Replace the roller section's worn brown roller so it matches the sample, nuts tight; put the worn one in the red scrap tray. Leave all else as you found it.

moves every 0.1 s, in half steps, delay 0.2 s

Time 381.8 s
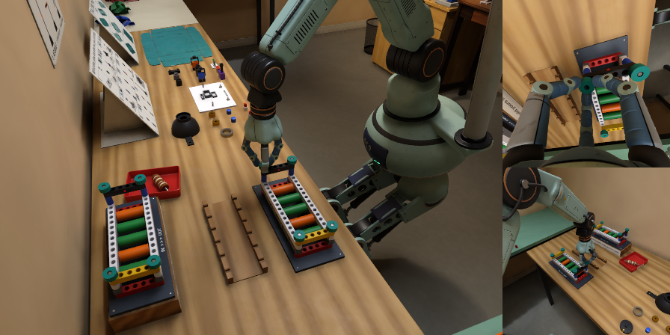C539 R504643431500600500584500446018t500483646i516509646m486509646e560529470

R499500502500614500500
R502500501500612500500t501514493i478489487
R502500501500614500500
R502500501500612500500
R502500501500610500500
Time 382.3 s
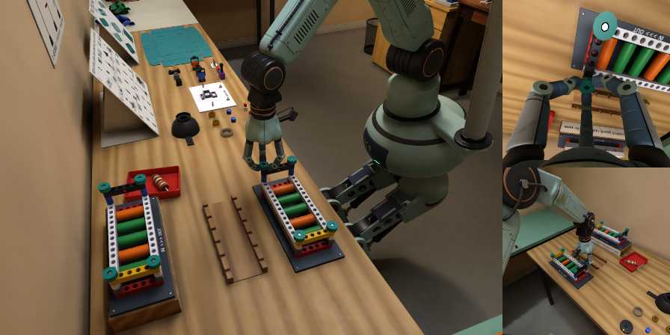C539 R504643432500600500494500400018t500483646i516509646m486509646e561529470

R502500501500612500500
R502500501498612499500
R502500501498612499500
R502500501500614500500
R501500498500614500500
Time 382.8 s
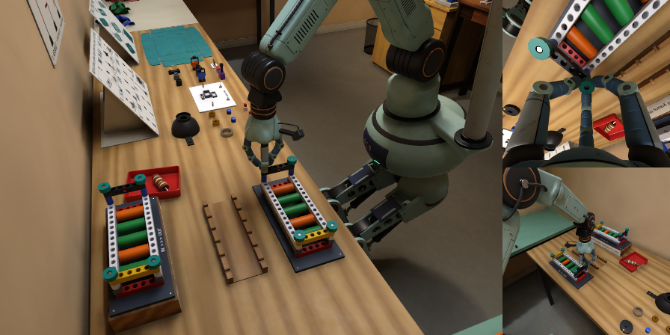C539 R504643432501600500411500455018t500483646i516509646m486509646e561529470

R501500498500612500500
R501500498500612500500
R501500498500610500500
R501500498500612500500
R501500498500612500500
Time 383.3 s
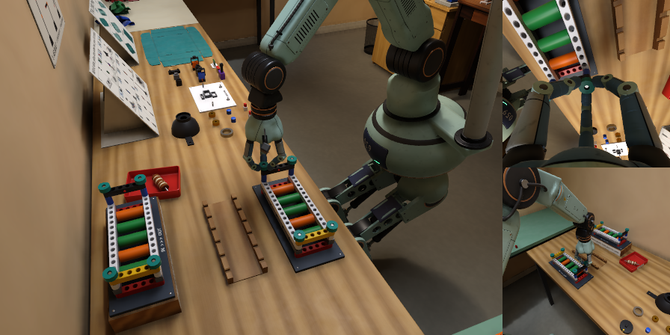C539 R504643432500600500418500557018t500483646i516509646m485509646e561529470

R501498498500610500500
R499498497500612500500
R498500499500612500500
R498500499500614500500
R498498499500606500500
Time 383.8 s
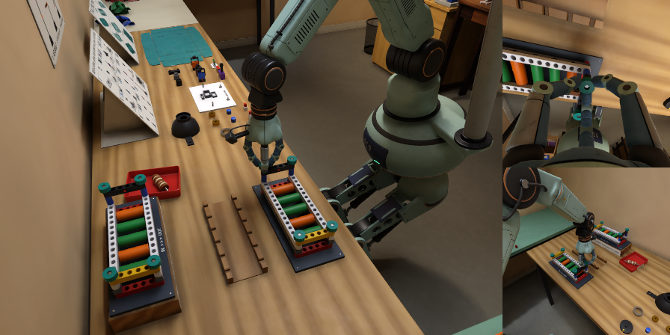C539 R504643431500600500509499600018t500483645i516509646m485509646e561529470

R500498500500564500500
R500498500500522500500
hold
hold
R500500500500496500500t501510495i483492490m513492493
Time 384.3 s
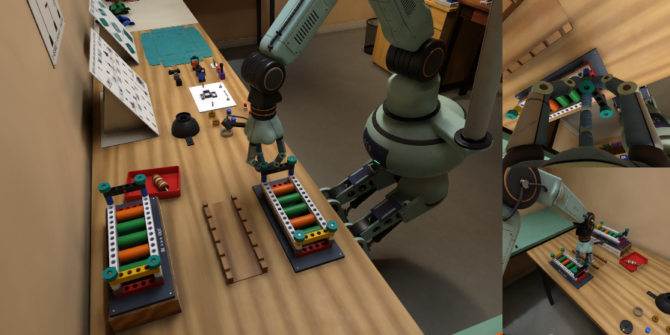C539 R504643431501600500565499576018t500483646i516509646m485509646e561529470

R500500500500494500500t500504498i494497497m505497498
R500498500500486500500t500499500i501500500m499501500
R500498500500472500500t500497500i503501500m498502500
R500500500500436500500t500495500i504502500m496503500
R500500500500404500500t500494500i505502500m495504500
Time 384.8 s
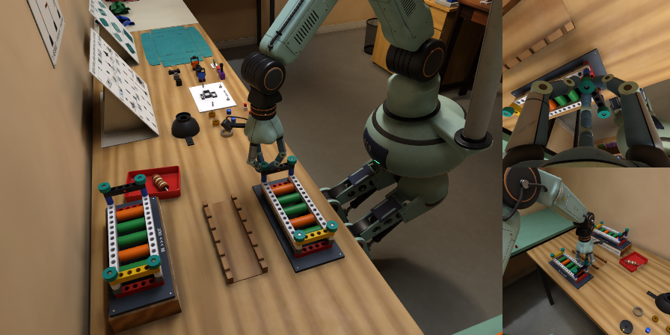C539 R504643431501600501558499581022t500482646i517510647m484509647e560529470

R500500500500390500500
R500500500500386500500t500498501m497501500
R500500500500386500500t500499501m499500500
R500500500500384500500
R500500500498386499500
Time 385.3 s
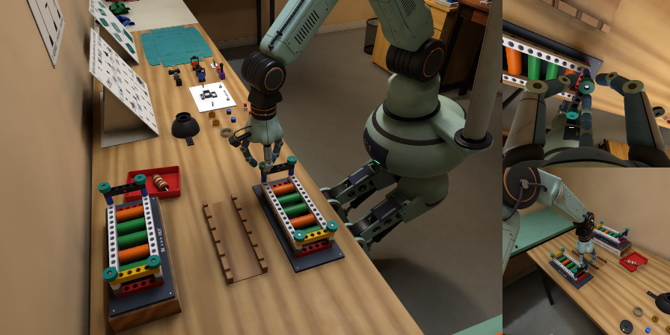C539 R504643431500600501469499595033t500475646i522513647m478513646e561529470

R500500500498386499500
R499500502500384500500
R499500502502384501500
R500500500500384500500
R500500500500386500500
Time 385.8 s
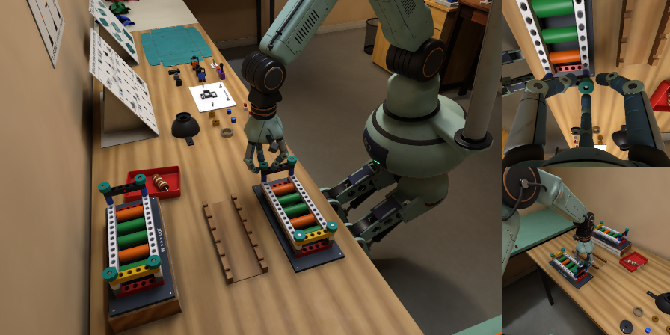C539 R504643431500600500401500517034t500475647i522513647m478513646e561529470

R500500500500386500500
R500500500500384500500
R500500500500386500500
R500500500502386501500
R500500500502384501500
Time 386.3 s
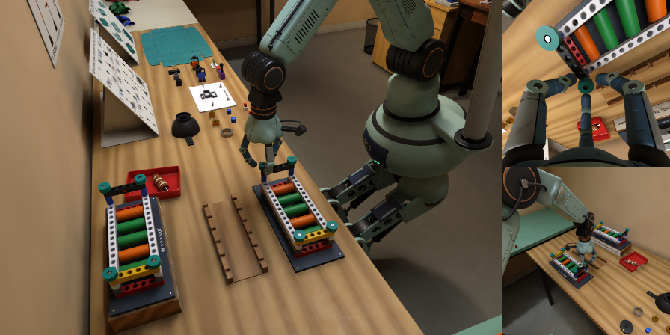C539 R504643431500600500439500421034t500475647i522513647m478513646e561529470

R500500500500386500500
R499500502501386498500
R499498502500384500500
R500500500500386500500
R500500500500386500500
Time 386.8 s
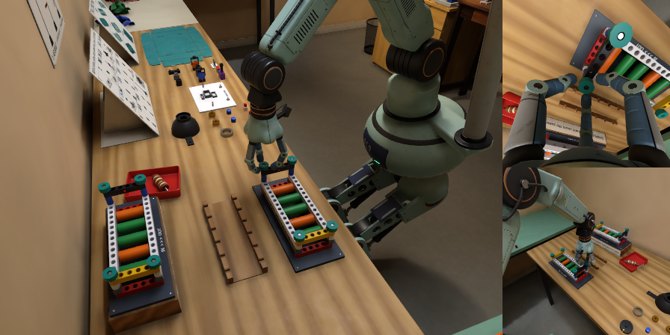C539 R504643432501600500541500409034t500475647i522513647m478513646e560529470

R500500500500384500500
R500500500500384500500
R500500500500384500500
R500500500499392502500
R500500500499432502500
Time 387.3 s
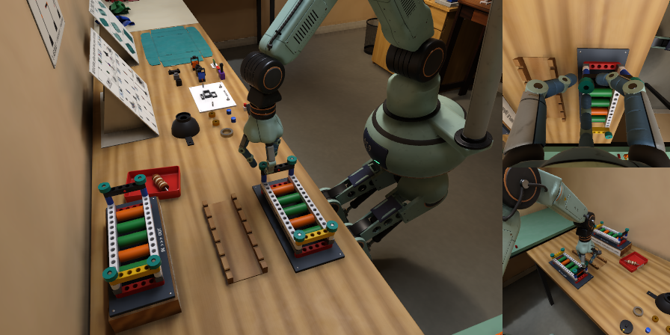C539 R504643432501600501600499494034t500475647i522513647m478513646e560529470

hold
R500500500500496500500
hold
hold
R500500500500504500500t500505500i496497500m504498500
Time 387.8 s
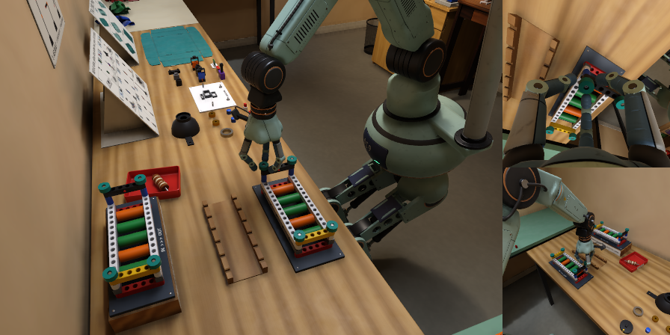C539 R504643432500600500594500535034t500475647i522513647m478513646e561529470

R500500500500506500500
R500500500500506500500t500506500i496497500m504498500
R500500500500508500500t500506500i495498500m504497500
R500500500500514500500t500505500i495498500m504497500
R500500500500528500500t500501500i495498500m502499500
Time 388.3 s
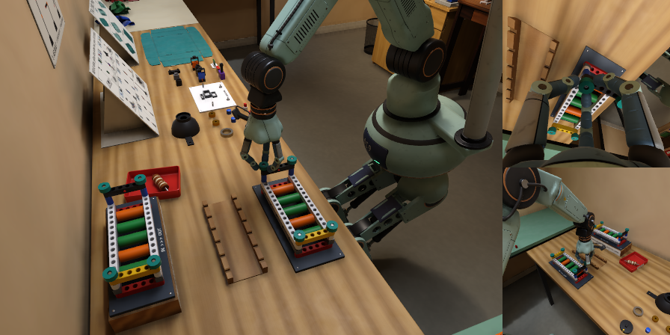C539 R504643432500600500595500531024t500480647i518510647m482511647e561529470

R502500501500562500500t500504498i495497498m505497498
R502500501500596500500t500511495i488493493m512492493
R500500500500610500500t500517491i481490488m519488488
R500500500500614500500t500518491i480490488m520487488
R500500500500614500500
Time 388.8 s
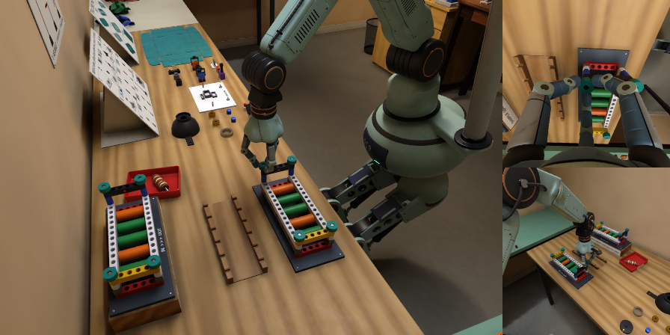C539 R504643432500600500597500475020t500482647i516508647m484510647e561528470

R500498500500616500500i481489488
R500498500498616499500m518487488
R500498500498616499500t500516492
R500498500500614500500
R500498500500612500500
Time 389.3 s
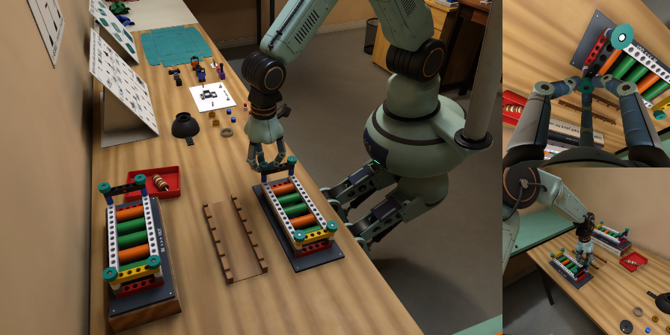C539 R504643432500600500523500403019t500483646i515509646m485510646e561529470

R500498500500614500500
R500498500500616500500
R500498500500614500500
R500498500500616500500
R500498500500616500500m517486489
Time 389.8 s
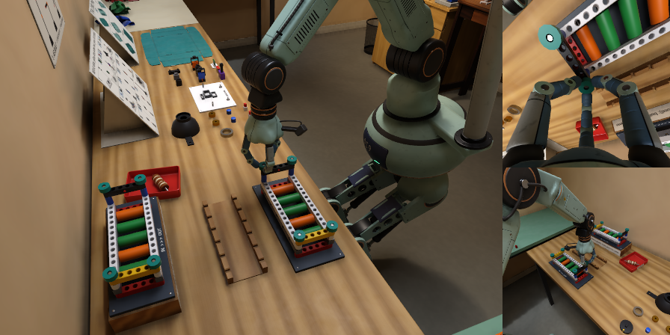C539 R504643431500600501425501433019t500483646i515509646m485510646e561529470

R500498500500614500500
R500498500499614502500
R500498500499614502500
R500498500500616500500
R500498500500614500500
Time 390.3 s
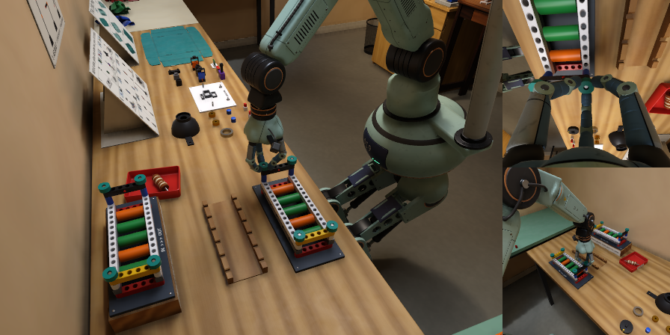C539 R504643431500600501406500535019t500483646i515509646m484510646e561529470

R500498500500616500500i482488489
R500498500500614500500
R500498500500614500500
R500498500500614500500
R500498500500616500500
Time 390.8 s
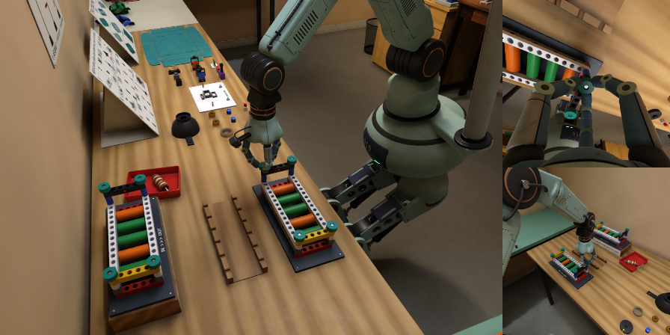C539 R504643431501600500486500599019t500483646i515509646m484510646e560529470

R500498500502606501500
R500498500502566501500
R500498500500524500500
Rt500514493i485490490m514487490
Rt500511495i488491493m511488493
